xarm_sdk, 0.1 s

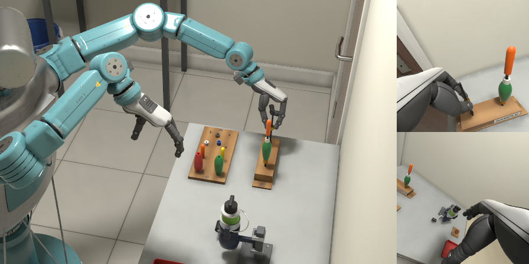R 567 3 325, 0 0 -100, 100 0 0, 96, tips 15 -12 123, 21 106 124, 4 106 125. L 729 415 116, 15 -39 -91, -94 -35 0, 2, tips 16 -34 125, 16 -59 126, 6 -44 67. Camera 1115 -1017 1374, -30 69 -66, 91 40 1
right.set_servo_cartesian([567.3, 3.0, 325.3, -180.0, 0.0, 90.0])
right.set_gripper_position(850)
right.move_thumb(15.0, -12.0, 123.1)
right.move_index(21.2, 105.6, 124.3)
right.move_middle(4.0, 106.3, 125.3)
left.set_servo_cartesian([729.0, 415.3, 116.4, -180.0, -24.9, -69.6])
left.set_gripper_position(20)
left.move_thumb(15.7, -34.2, 124.7)
left.move_index(15.6, -59.1, 125.8)
left.move_middle(6.4, -44.0, 67.5)

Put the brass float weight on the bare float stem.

right.set_servo_cartesian([567.2, 2.9, 325.4, -180.0, 0.0, 90.0])
left.set_servo_cartesian([728.1, 415.3, 85.6, -179.9, -24.8, -69.7])
left.set_gripper_position(0)
left.move_thumb(16.0, -38.7, 123.6)
left.move_index(15.8, -54.4, 124.5)
left.move_middle(6.3, -44.0, 67.2)
